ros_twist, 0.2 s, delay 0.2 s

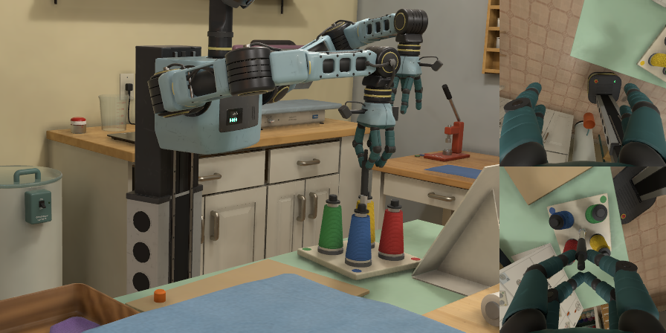R 508 -80 227, 0 -1 -100, -79 61 0, 9, tips 19 -14 130, 19 11 131, -19 7 129, -19 -3 128. L 449 300 315, 0 0 -100, 0 -100 0, 112, tips 19 66 131, 19 -66 131, -19 -66 131, -19 66 131. Base. Camera 1075 -1655 524, -48 86 -19, 87 49 3

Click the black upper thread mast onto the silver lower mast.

right_twist: {linear: {x: -0.002, y: 0.002, z: -0.008}, angular: {x: -0.02, y: -0.04, z: 0.00}}
right_gripper: {position: 0.000}
right_thumb: {thumb_x: 0.000, thumb_y: 0.000, thumb_z: 0.000}
right_index: {index_x: 0.000, index_y: 0.000, index_z: 0.000}
right_middle: {middle_x: 0.000, middle_y: 0.000, middle_z: 0.000}
right_ring: {ring_x: 0.000, ring_y: 0.000, ring_z: 0.000}
left_twist: {linear: {x: -0.003, y: 0.002, z: 0.001}, angular: {x: 0.00, y: 0.00, z: 0.00}}
left_gripper: {position: 0.112}
left_thumb: {thumb_x: 0.000, thumb_y: 0.000, thumb_z: 0.000}
left_index: {index_x: 0.000, index_y: 0.000, index_z: 0.000}
left_middle: {middle_x: 0.000, middle_y: 0.000, middle_z: 0.000}
left_ring: {ring_x: 0.000, ring_y: 0.000, ring_z: 0.000}
cmd_vel: {linear: {x: 0.000, y: 0.000}, angular: {z: 0.00}}
